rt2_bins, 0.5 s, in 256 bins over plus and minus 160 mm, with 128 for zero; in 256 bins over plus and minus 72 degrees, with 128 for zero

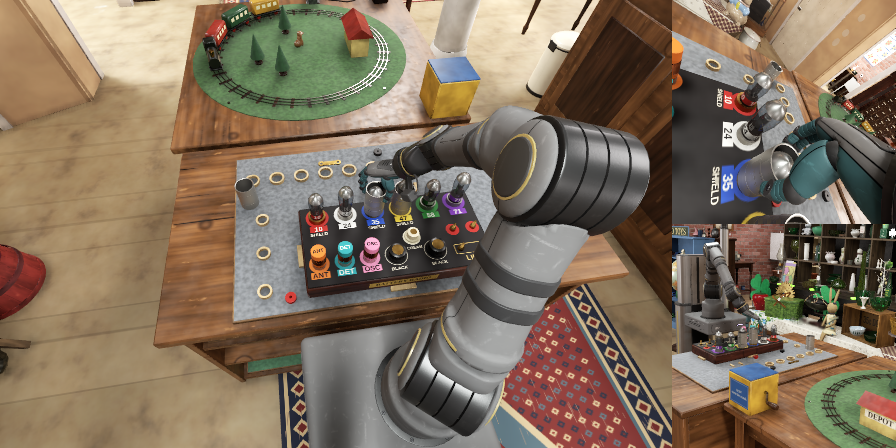R 472 -15 134, -1 1 -100, 70 71 0, 40, tips 12 13 104, 18 66 105, 3 67 105. Base. Head -9 56. Camera 10 148 725, 55 -8 -83, -15 -99 0

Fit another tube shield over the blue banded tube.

0 127 128 118 128 128 128 174 128 128 128 128 128 128 128 128 128 128 128 128 128 128
